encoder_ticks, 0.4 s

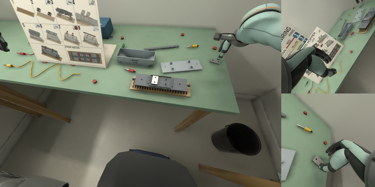R joints 95 66 -73 91 82 -85 97, 679 -254 852, 2 -1 -100, 95 -31 2, 39, tips 13 13 104, 18 66 105, 4 65 105. L joints 1 83 68 117 146 -127 56, 376 434 1043, 0 0 -100, -97 25 0, 29, tips 13 -18 105, 17 -60 105, 4 -60 106. Torso joints 118. Base. Camera 228 17 1199, 47 14 -87, 18 -98 -6
3131,2795,1218,3086,2985,1077,3148,39,13,13,104,18,66,105,4,65,105,2057,2996,2822,3375,3710,605,2690,29,13,-18,105,17,-60,105,4,-60,106,118,0,0,2048

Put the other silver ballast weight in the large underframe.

3103,2784,1213,3082,2948,1103,3154,39,13,13,104,18,66,105,4,65,105,2057,2996,2821,3375,3710,605,2690,29,13,-18,105,17,-59,105,4,-59,105,118,0,0,2048
